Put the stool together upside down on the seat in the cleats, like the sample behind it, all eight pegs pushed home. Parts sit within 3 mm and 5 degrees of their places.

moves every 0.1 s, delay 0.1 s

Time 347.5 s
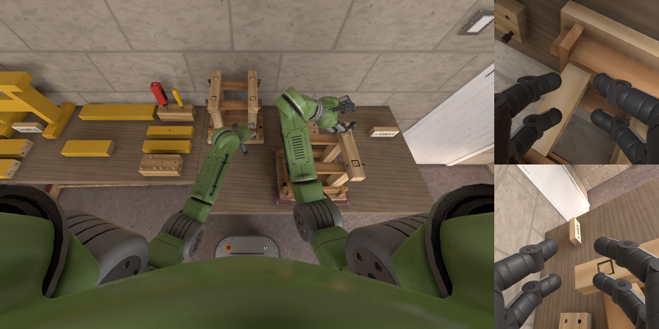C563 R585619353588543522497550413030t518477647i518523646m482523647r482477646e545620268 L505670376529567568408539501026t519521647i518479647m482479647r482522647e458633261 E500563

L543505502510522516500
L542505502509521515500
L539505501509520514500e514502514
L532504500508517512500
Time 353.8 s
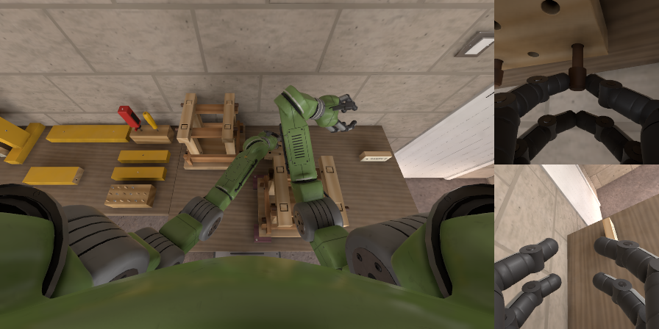C564 R585618353588543522497550413030t518477647i518523646m482523647r482477646e545620269 L532683378538565566413500550010t518513646i518487646m482494643r482506643e468633271 E500563

L499470499
L498464499499499498500
L494455497495494493500
L488448494490490487500
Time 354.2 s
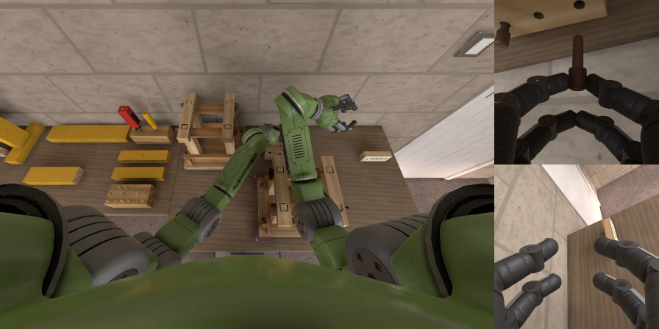C564 R585618353588543522497550413030t518477647i518523646m482523647r482477646e544620269 L531668378538565566412505547010t518513646i518487646m482494643r482506643e467631270 E500563

L483444492486487483500
L481443490484485480500
L480443490484484479500
L481445490484484479500
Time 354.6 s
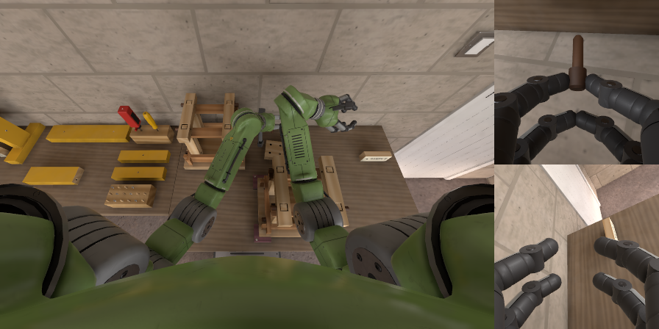C563 R585618353588543522497550413030t518477647i518523646m482523647r482477646e545620269 L524645374543567560410537524010t518513646i518487646m482494643r482506643e464625270 E500563

L483450491485485481500
L485454492486487483500
L487463493489489486500
L489470494491491489500
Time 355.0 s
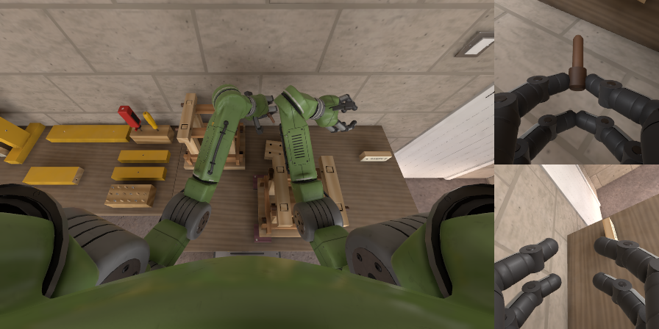C564 R585618353588543522497550413030t518477647i518523646m482523647r482477646e545620269 L518626371549567557420560498010t518513646i518487646m482494643r482506643e462619271 E500563

L492477496493493491500
L494482497495495493500
L496490497497498496500
hold
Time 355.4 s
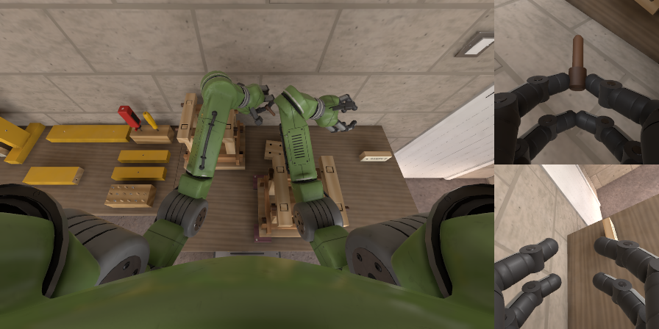C563 R585618353588543522497550413030t518477647i518523646m482523647r482477646e545620269 L515619369551566555427567487010t518513646i518487646m482494643r482506643e461616272 E500563

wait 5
L500500499
hold
hold
hold
B496500500
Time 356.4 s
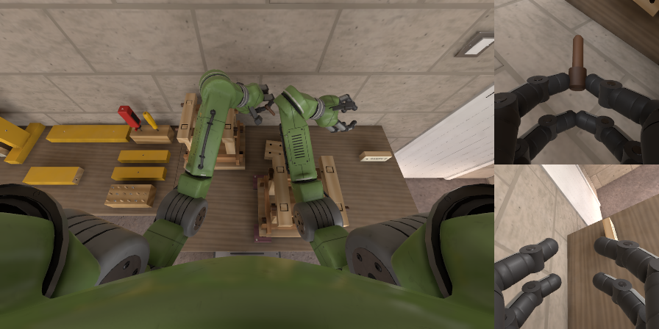C564 R585618353588543522497550413030t518477647i518523646m482523647r482477646e545620269 L515619369551566555427567487010t518513646i518487646m482494643r482506643e461616272 E500563

B485500500
B470500500
B455499501
L500495490 B445499501
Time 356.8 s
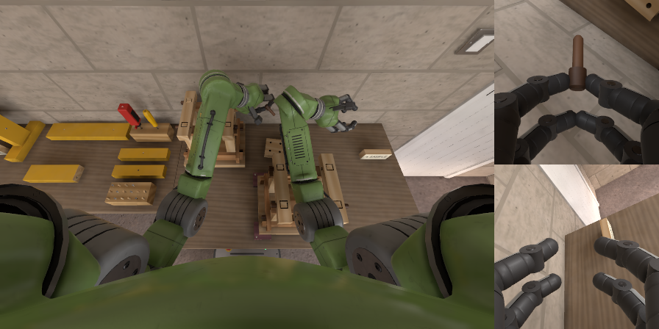C564 R585619351588543521497549413030t518477647i518523646m482523647r482477646e545620261 L515620367552566554427567487010t518513646i518487646m482494643r482506643e461616264 E500563

B441499501
B444500500
B452500500
B465500501
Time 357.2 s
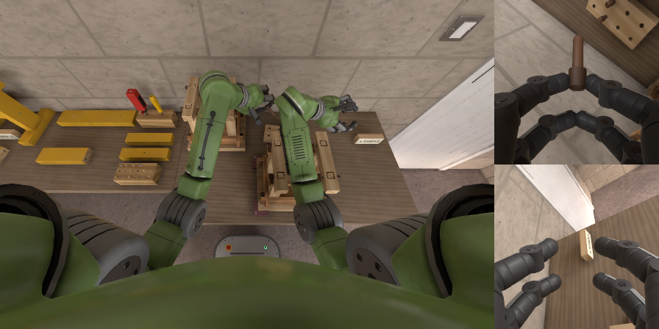C563 R585617353588543522497551414030t518477647i518523646m482523647r482477646e544620270 L515618370551565555427567488010t518513646i518487646m482494643r482506643e461616273 E500563

B481500501
hold
hold
hold
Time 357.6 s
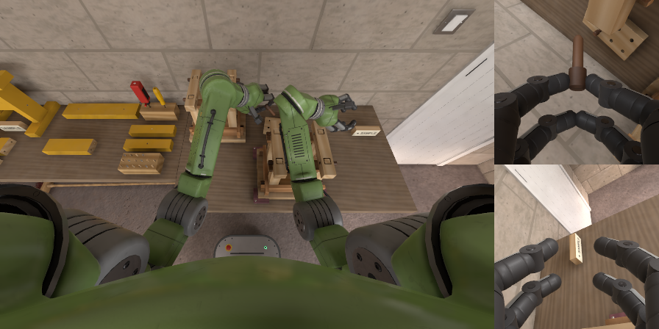C563 R585618354588543522497550413030t518477647i518523646m482523647r482477646e545620271 L515619370551566555427567487010t518513646i518487646m482494643r482506643e461616274 E500563

hold
hold
hold
hold
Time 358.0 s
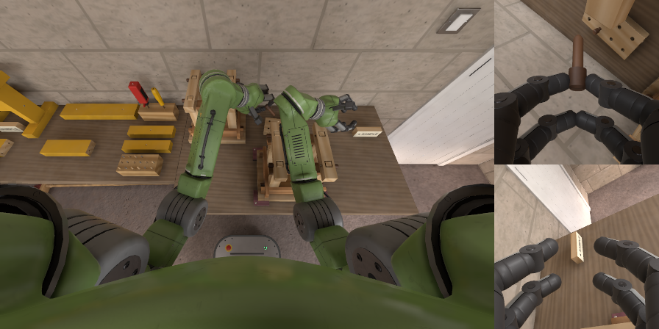C564 R585618352588543522497550413030t518477647i518523646m482523647r482477646e545620268 L515619369551566555427567487010t518513646i518487646m482494643r482506643e461616271 E500563

hold
hold
hold
L493503493499499498500
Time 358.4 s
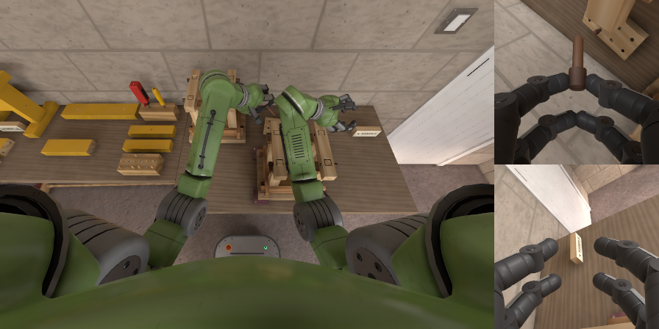C564 R585618353588543522497550413030t518477647i518523646m482523647r482477646e545620269 L515619369551566555427567487010t518513646i518487646m482494643r482506643e461616272 E500563

L485506486498497497500
L479505481496496494500
L476504480494494491500
L475512481491491489500
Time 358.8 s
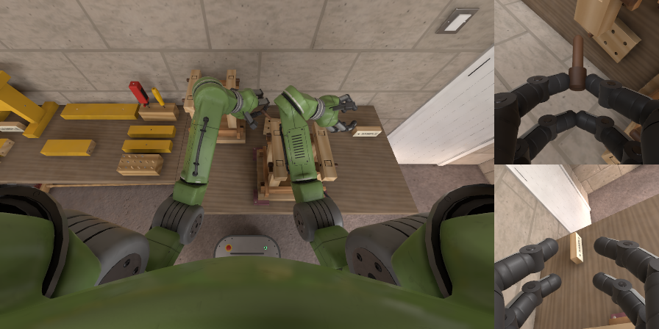C563 R585618353588543522497550413030t518477647i518523646m482523647r482477646e545620269 L509621364553565554432571481010t518513646i518487646m482494643r482506643e456618264 E500563

L475524482489490487500
L480540485488489485500
L487553489488489485500
L492560493489490486500
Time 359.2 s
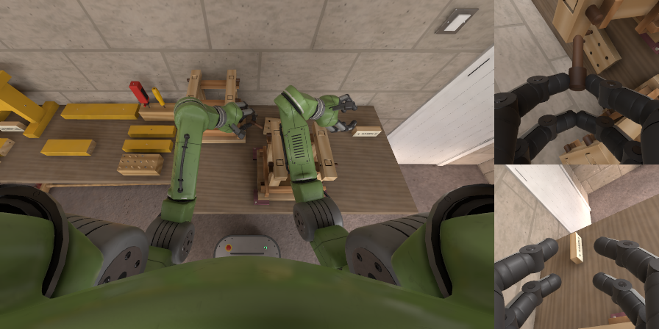C563 R585618353588543522497550413030t518477647i518523646m482523647r482477646e545620269 L500634357558562553452578460010t518513646i518487646m482494643r482506643e452624252 E500563

L495560495491491488500
L497560497492491489500
L498561498492491489500
L497561498492491489500
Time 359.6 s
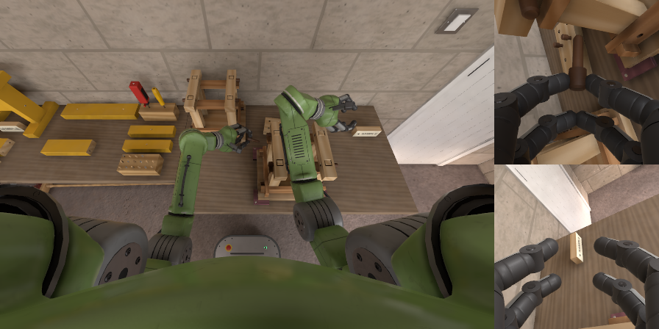C563 R585618353588543522497550413030t518477647i518523646m482523647r482477646e545620269 L498659356562559552472578444010t518513646i518487646m482494643r482506643e451630247 E500563

L497560497492492489500
L499558497492492489500
L501555497492492490500
L507540498494494493500
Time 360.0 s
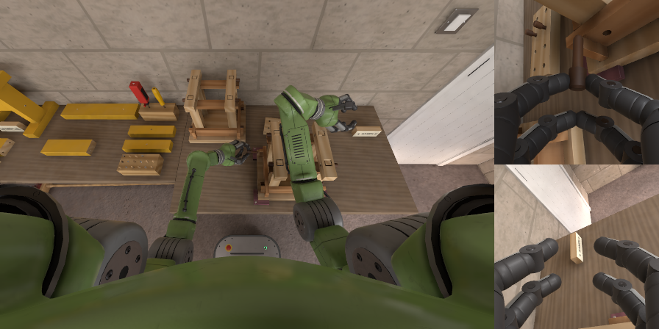C563 R585618353588543522497550413030t518477647i518523646m482523647r482477646e545620269 L498684355565555553492574433010t518513646i518487646m482494643r482506643e451635247 E500563

L513524498497496496500
L511509499499498498500
hold
L501499499
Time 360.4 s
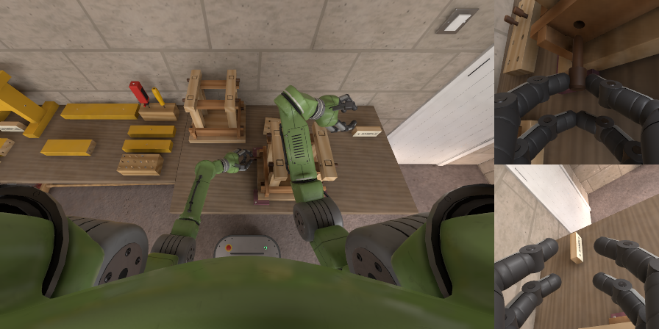C563 R585618353588543522497550413030t518477647i518523646m482523647r482477646e545620269 L501693355565553554500571429010t518513646i518487646m482494643r482506643e452637248 E500563

hold
hold
L502499499500501500500
L503498498500501501500
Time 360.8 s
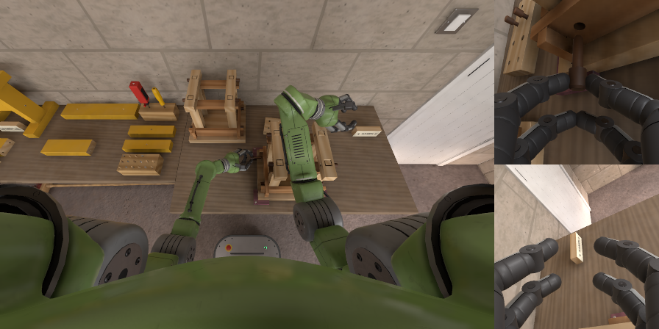C563 R585618353588543522497550413030t518477647i518523646m482523647r482477646e545620269 L502694355566553553500571429010t518513646i518487646m482494643r482506643e452637249 E500563

L505498498500501501500
L505499498
L504499499
L504500499
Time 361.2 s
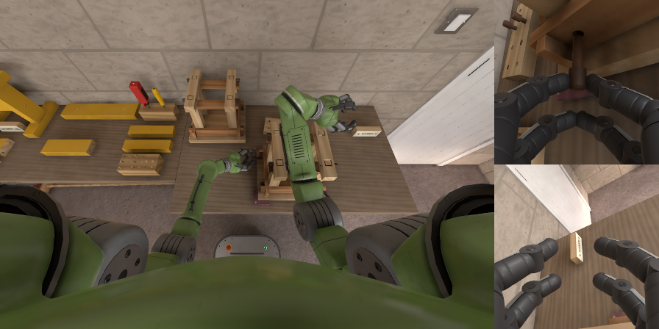C563 R585618353588543522497550413030t518477647i518523646m482523647r482477646e545620269 L504693355566554553499571429010t518513646i518487646m482494643r482506643e452636249 E500563

L504499499
L504499499
L503499499
L504499499
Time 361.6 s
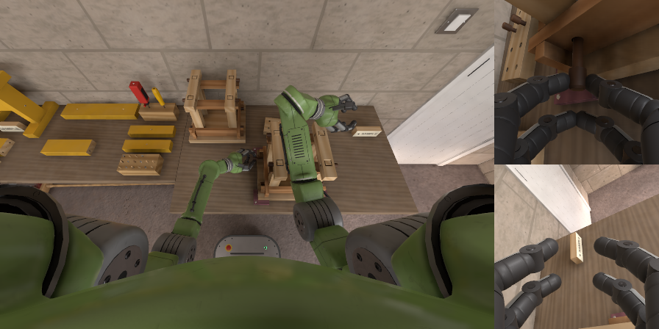C563 R585618353588543522497550413030t518477647i518523646m482523647r482477646e545620269 L505693355566554553499571429010t518513646i518487646m482494643r482506643e452636249 E500563

L505500499
L505499499
L506499499
L506499499
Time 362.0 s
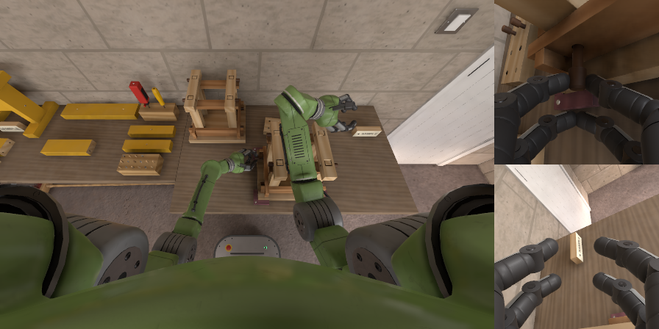C563 R585618353588543522497550413030t518477647i518523646m482523647r482477646e545620269 L508693355566554553499571429010t518513646i518487646m482494643r482506643e452636249 E500563

L506500499
L506500499
L506499499
L505499499
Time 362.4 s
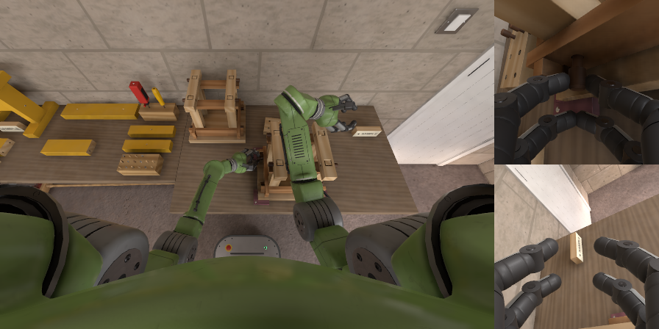C563 R585618353588543522497550413030t518477647i518523646m482523647r482477646e545620269 L510693354566554553499571429010t518513646i518487646m482494643r482506643e452636250 E500563

L505499499
L506499499
L506499499
L506499499
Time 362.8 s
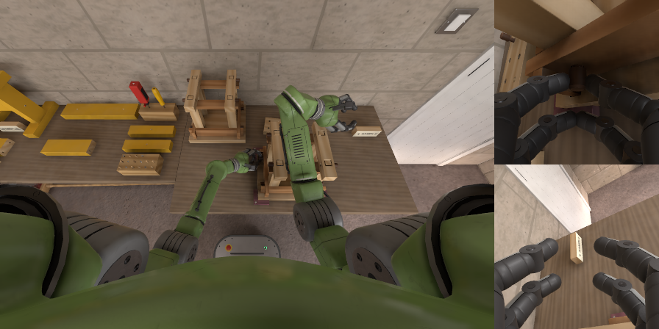C563 R585618353588543522497550413030t518477647i518523646m482523647r482477646e545620269 L513693354565554553499571429010t518513646i518487646m482494643r482506643e453636250 E500563

hold
hold
L500499499
hold
